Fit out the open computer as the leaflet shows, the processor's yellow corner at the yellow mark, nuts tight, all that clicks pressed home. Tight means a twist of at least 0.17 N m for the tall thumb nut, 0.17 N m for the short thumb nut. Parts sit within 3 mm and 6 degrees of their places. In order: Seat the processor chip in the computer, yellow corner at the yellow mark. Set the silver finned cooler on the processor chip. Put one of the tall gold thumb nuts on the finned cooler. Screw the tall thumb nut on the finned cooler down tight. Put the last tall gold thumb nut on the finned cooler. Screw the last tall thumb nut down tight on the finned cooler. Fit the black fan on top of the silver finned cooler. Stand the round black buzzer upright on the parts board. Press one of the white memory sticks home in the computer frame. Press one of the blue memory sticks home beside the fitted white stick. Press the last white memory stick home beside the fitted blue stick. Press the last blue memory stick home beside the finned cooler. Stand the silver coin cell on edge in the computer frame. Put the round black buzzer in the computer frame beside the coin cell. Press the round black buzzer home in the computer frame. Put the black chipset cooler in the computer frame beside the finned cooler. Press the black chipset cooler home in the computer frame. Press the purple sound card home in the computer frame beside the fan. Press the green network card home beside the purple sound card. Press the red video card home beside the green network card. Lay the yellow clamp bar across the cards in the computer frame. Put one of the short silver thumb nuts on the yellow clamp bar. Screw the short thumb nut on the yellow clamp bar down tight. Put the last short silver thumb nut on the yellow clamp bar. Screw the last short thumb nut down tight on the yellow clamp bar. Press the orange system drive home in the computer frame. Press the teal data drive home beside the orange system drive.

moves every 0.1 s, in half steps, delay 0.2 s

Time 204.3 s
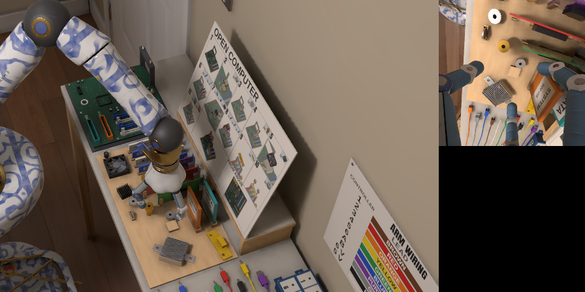C552 R492855478499600500596501527082t500450647i542524647m458524647e434750512

R514544440500476500500t500506499i497498499m504498499
R509544468t500504500i503502500m497501500
R504534486499496498500t500501500m498501500
R499520498
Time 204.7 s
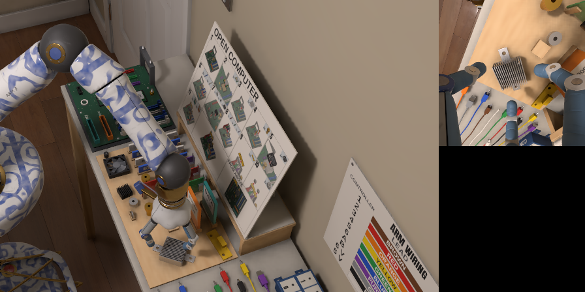C552 R496862462499600500588501547074t500453647i538522646m462522646e442756503

R498510501
R500504500
R500502500
hold
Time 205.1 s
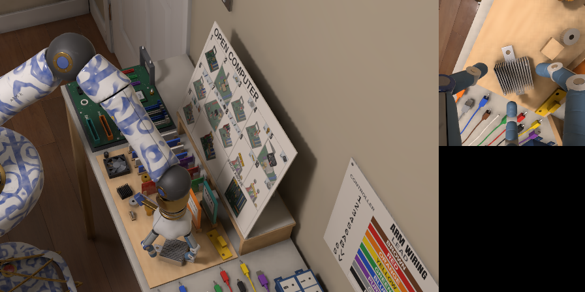C552 R496866461499600499588501548077t500453647i540523647m460523647e444757502

hold
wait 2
R500510500
R500522500
R500524500
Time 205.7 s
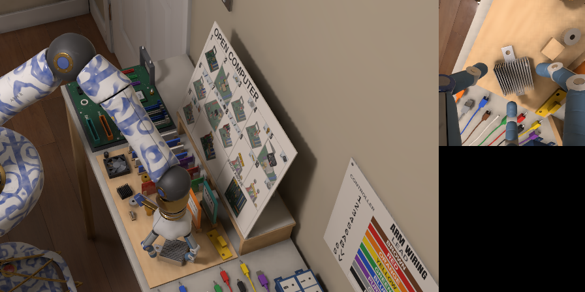C552 R497866461500600499588501548077t500453647i540523647m460523647e444757502

R500520500
R499514498
R500510500
R500504500
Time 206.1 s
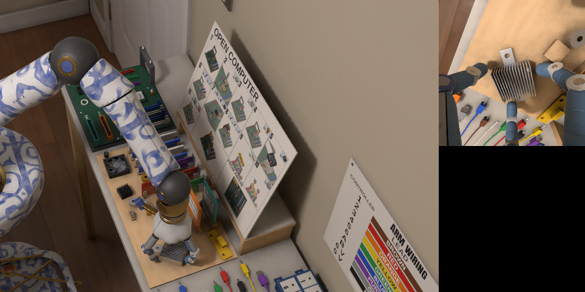C552 R496871461499600499588501548077t500453647i540523647m460523647e446759502

hold
Rt500503500i498499500m502499500
Rt500505500i496498500m504498500
Rt500505500
Rt500505500i496498500m504498500
